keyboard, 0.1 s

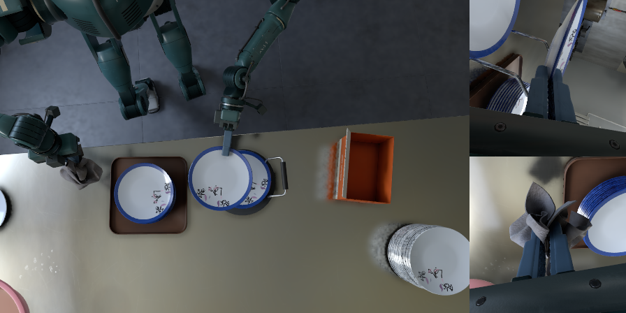R -465 993 124, 2 99 -17, 98 2 21, 7. L -42 1038 152, -15 32 -94, -5 -95 -31, 3. Base. Camera 2000, -2 99 13, 100 2 0

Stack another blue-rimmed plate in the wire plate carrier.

R> x1 L> d15 w2 q2 x3
